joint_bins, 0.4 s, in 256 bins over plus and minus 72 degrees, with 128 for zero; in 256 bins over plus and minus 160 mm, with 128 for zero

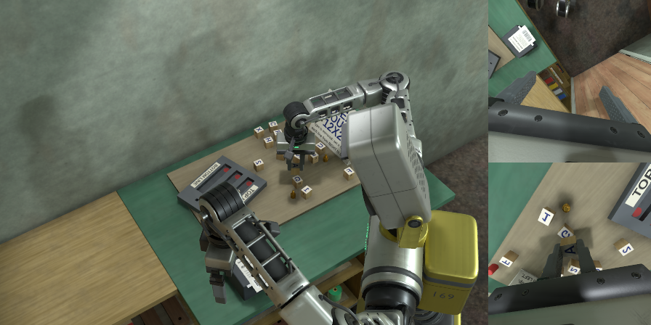R joints 108 87 -111 119 -90 87 -67, 338 -380 94, -1 0 -100, 99 16 -1, 25. L joints -21 144 55 82 139 -110 37, 372 233 448, 0 0 -100, 0 100 0, 110. Torso joints 381. Base. Camera 160 836 1453, 18 -65 -74, -97 -23 -4

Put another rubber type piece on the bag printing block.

126 86 121 93 140 115 171 0 128 128 128 128 128 128 128 255 128 128 128 128
